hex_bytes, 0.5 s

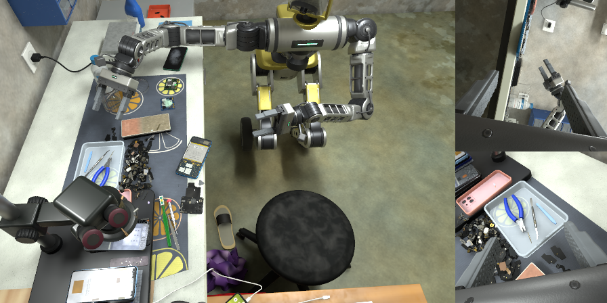R -378 723 679, -36 59 -72, -89 0 45, 80. L 96 832 711, -95 -3 -32, 4 -100 0, 80. Camera 858, -1 81 59, 100 1 0

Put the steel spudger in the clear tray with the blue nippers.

done
